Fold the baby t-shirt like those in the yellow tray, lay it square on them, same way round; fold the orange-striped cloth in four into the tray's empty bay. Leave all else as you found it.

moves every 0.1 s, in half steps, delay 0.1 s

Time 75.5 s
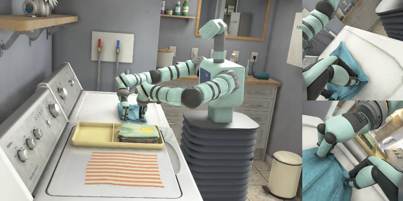C515 R476632650500600500514500401000t513529606i518542605m503541607e511591732 L499632653499600500515500401000t511469606i514457605m503457605e550580577

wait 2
R501498503 L502498501
R501490503 L502488501
R500478504 L500478504
R502466508 L500468507
R503462511 L503462511498500499500
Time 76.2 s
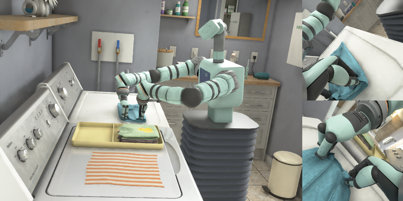C515 R476630650501600500514500401000t513531605i518542606m503538605e511589733 L498630653500600500515500401000t511469606i514457605m503457605e549579577

R502460513497500501500 L500460514
R498462518496500500500 L499460516498500499500
R499462521494500499500 L499462521496500500500
R498462522494500499500 L498464522
R499466525494500499500 L499466525497500501500
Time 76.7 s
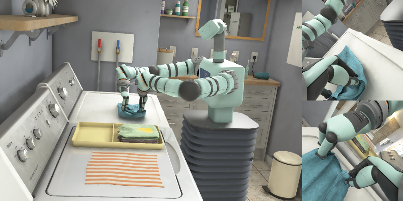C515 R475619654501600497514497401000t513531605i518542606m503538605e509586738 L498619657500600498515498401000t511469606i514457605m503457605e546572580

R499468528494500499500 L498468527496500500500
R497470531494500499500 L498470529
R496472533494498499500 L498470534496500500500
R498472534494498499500 L497472536496500500500
R496476537494500499500e498490537 L497476536496500500500
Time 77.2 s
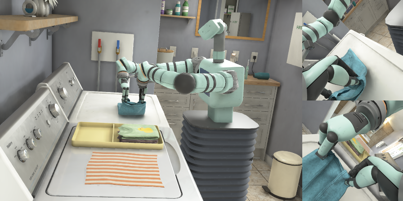C515 R474610661502600491514491401000t513531605i518542606m503538605e507584746 L497610664501600494515494401000t511469606i514457605m503457605e541566586

R496478537494500499500 L497478536
R497482538494500499500 L496482537497500501500
R497486538494500499500 L496486537
R495488539494500499500 L496486540497500501500
R496488540496500500500 L496488540496500500500
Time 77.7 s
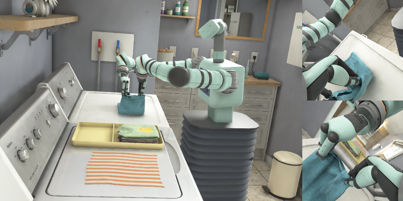C515 R473604671503599485514484402000t513531605i518542606m503538605e507583757 L495604674501600491515491401000t511469606i514457605m503457605e535561594

R496490540496500500500 L496490540
R496494537494500499500 L498494537
R496496528496500500500 L498496527500500500500
R500498519 L498498518
R502500508 L501498510499500502500
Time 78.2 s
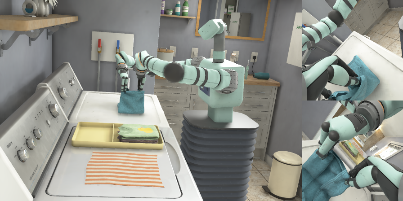C515 R471602681503598480514479403000t513531605i518542606m503538605e509584765 L494602684502599489514488402000t511469606i514457605m503457605e531559603

hold
L503500499500500500500
hold
hold
hold
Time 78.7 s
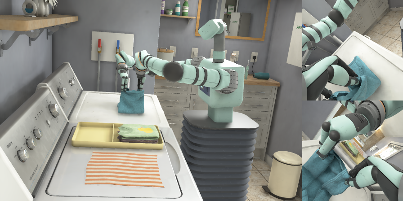C515 R471602683503598480514480403000t513531605i518542606m503538605e509584766 L494601686502599488514488402000t511469606i514457605m503457605e530559605

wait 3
R501500506498500499500 L501500506
R500500512497500501500 L500502514498500499500
R498500522497500501500 L500502523
R497502531496500500500 L500502531
R498504534496500500500 L501504533499500502500
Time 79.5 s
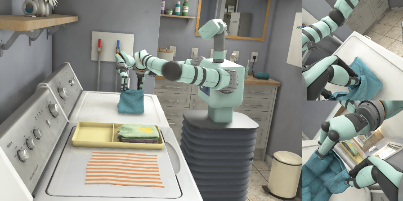C515 R470601686503597478514478404000t513531605i518542606m503538605e510585768 L493602689502599487514487402000t511469606i514457605m503457605e529559608

R497504536496500500500 L499504535
R497506536496500500500 L498504537497500501500
R497506536496500500500 L498506534e491492537
R495510535494500499500 L498510534
R496512533 L498512534497500501500
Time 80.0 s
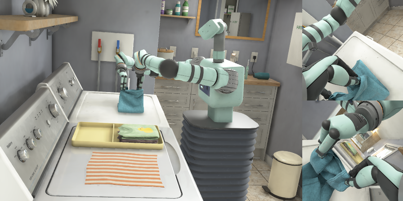C515 R468603696504596473514473405000t513531605i518542606m503538605e512588775 L492603699502599485514485402000t511469606i514457605m503457605e526558617

R496518533496500500500 L499516532
R497518531494500499500 L499518532498500499500
R497520531496500500500 L497520531498500499500
R497520531496500500500 L498520529497500501500
R498520527496498500500 L499522528
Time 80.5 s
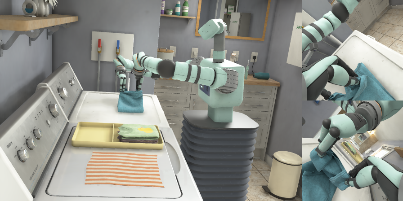C515 R467608705505595468513468406000t513531605i518542606m503538605e516592780 L491608708503598483514483403000t511469606i514457605m503457605e524559627

R498524527496498500500 L500522526499500502500
R499526525496500500500 L499524525497500501500
R499526525496500500500 L499526525
R497528524496500500500 L500528523497500501500
R498528522496500500500 L501530522
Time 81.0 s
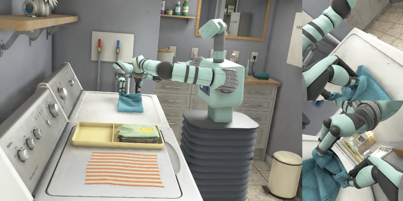C515 R466615712505593464514463408000t513531605i518542606m503538605e519596784 L490615716503598481514480403000t511469606i514457605m503457605e523563636

R499528521496500500500 L499528521
R498530518496500500500 L500528519499500502500
R499530516496500500500 L501528517
R500526514496500500500 L500526514500500500500
R501520510 L499522509
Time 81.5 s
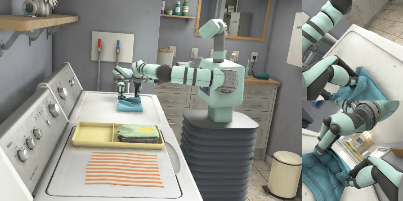C515 R465623718506591459513459410000t513531605i518542606m503538605e521601785 L489623721503598479514479403000t511469606i514457605m503457605e524568643

R500514507 L501516506
R502508504500500500500
hold
hold
hold
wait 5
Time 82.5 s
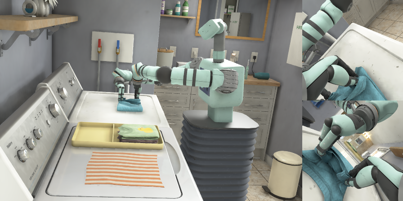C515 R465626719506591458513458410000t513531605i518542606m503538605e522603785 L489625722503598479514479403000t511469606i514457605m503457605e524570645

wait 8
R501502503496500500500 L502504504
R500506507494500499500 L502506508498500499500
R499508509494500499500 L501506510
R498506511493500500500 L501506510497500501500
R499506509491500499500 L502506508497500501500
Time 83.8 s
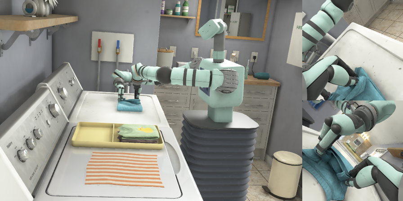C515 R464627721507589454513454412000t513531605i518542606m503538605e523604785 L489627724504598478514478403000t511469606i514457605m503457605e524571648

R500506507493500500500 L505506508497500501500
R501504503496500500500 L502504504497500501500
R502502501
hold
hold
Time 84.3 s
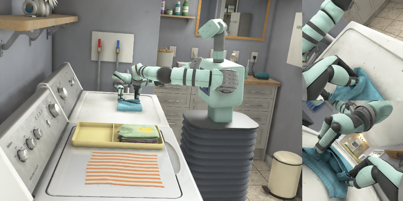C515 R464628722508586450513449415000t513531605i518542606m503538605e523605785 L489628726503597476514476404000t511469606i514457605m503457605e525572651

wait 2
R502498501506500501500t502518493i499489495m501497498 L502498501502500501500t503480493i502511496m500504498
R501496503511500502500t501507497i500500499m500507500 L502496504504500500500t503492497i503502499m500496500
R502494504511500502500t500494499i499514501m500517500 L501496506506500501500t502506499i503489500m500487500
R502494504511500502500t499488499i498515500m500519500 L501496506506500501500t501511499i502485500m500487500
R501494506511500502500t500486500i498515499m501516500 L503496507507500500500t501513499i501483499m500488500
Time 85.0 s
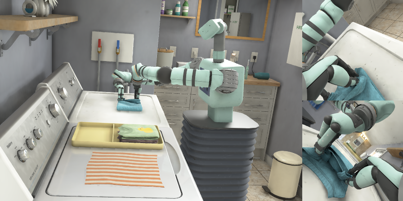C515 R463627723507589455513455412002t513532604i519546606m503545605e523603785 L489627727503598479514478403002t512469605i517455606m503452605e525572651

R500494507512500500500t500492500i499507499m500507500 L502496508509500501500t500508499i500491499m500494500
R500496507513500501500t500498500i499502500 L502496508508500503500
R500496507511500502500 L500496507506500501500
R501496506506500501500 L501498503504500500500i500501500
hold
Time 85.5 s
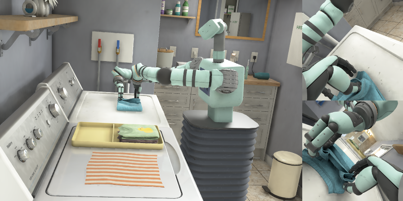C515 R463626726506594465514465407027t513520604i518559605m503559605e522600787 L488626729502599485514485402026t513480604i518441605m503441605e525573650

L503500499
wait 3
R504500498
hold
hold
R501486498504500500500 L503488499504500500500
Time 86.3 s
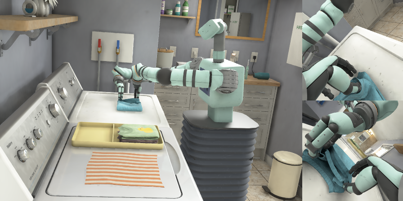C515 R463626726505594466514466407026t513520604i517559606m503559605e522600787 L488626730502599486514486402026t513480604i518442605m503441605e525573650

R501472498511500502500 L504474498511500502500
R504464498515500502500 L503462495515498502500e493482470
R505458496517502503500 L505454492515496502500
R504458493518502504500 L509452477511492502500
R505464492518502502500 L513450463506488501500
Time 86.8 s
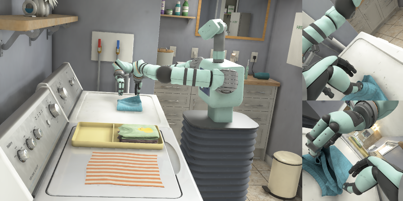C515 R463618726503597478513477403026t513520604i517559606m503559605e520594788 L489617729500600496516496401026t513480604i518442605m503441605e524569644

R508470491518502502500 L517456449504488500500
R509474489517502503500 L521464440504486500500
R509478489512502503500 L521470440503482499500
R510482492507500500500 L516476444501478498500
R511484493504500500500 L513480445499474497500
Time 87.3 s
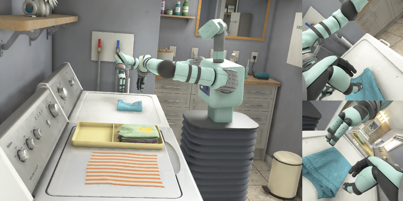C515 R465610724501600492512492401026t513520604i517559606m503559605e518586788 L493606715499600500531500405026t513480604i518442605m503441605e524560625

R513486494504502500500 L513482445498474499500
R515486495504502500500 L514484443500474500500
R515486495504502500500 L514486440500474500500
R517488496504502500500 L512486439498474499500
R518490497 L510490438498474499500
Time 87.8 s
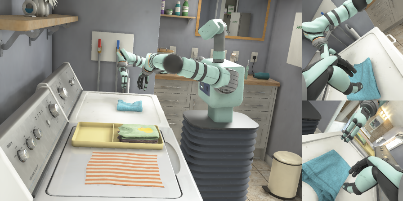C515 R468606723500600497510497401026t513520604i517559606m503559605e518583789 L496601699499600500554501416026t513480604i518442605m503441605e530551610

R517494499503502499500 L509492440498476499500
R515496498504502500500 L509496444498480499500
R514498497 L506498457500484500500e522482472
R511500497e501492506 L505500470500488500500e516486482
Re501492503 L505500484
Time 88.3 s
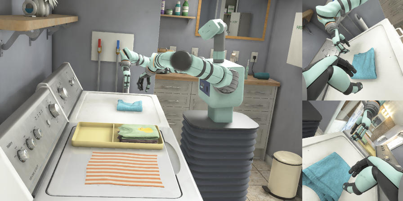C515 R472605723500600499509499400026t513520604i517559606m503559605e519582791 L498600684500600500570500428026t513480604i518442605m503441605e537545598

hold
R502500501
hold
R503498499502500501500
hold
R504500493 L501498494500496500500
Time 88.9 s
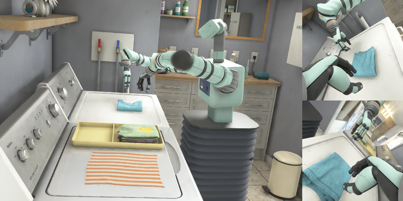C515 R472605723500600500509500400026t513520604i517559606m503559605e519580792 L498600683500600500571500429026t513480604i518442605m503441605e538544597

R506502483 L502494485500492500500
R509506470 L504490472500486500500
R513508456 L504488460500478500500
R516510448500500500500 L503484450500474500500
R517514447 L504484444500472500500
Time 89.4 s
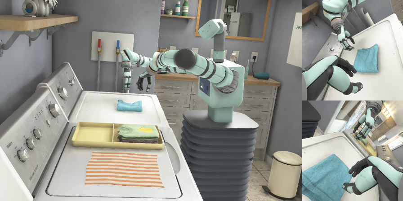C515 R473606716500600500510500400026t513520604i517559606m503559605e518581789 L498598677500600500578500438026t513480604i518442605m503441605e541542594

R516516448 L505484442500470500500
R515516453 L504484441500470500500
R513518456 L502486440498470499500
R512520462 L501490442498470499500
R511522467 L501490442500470500500
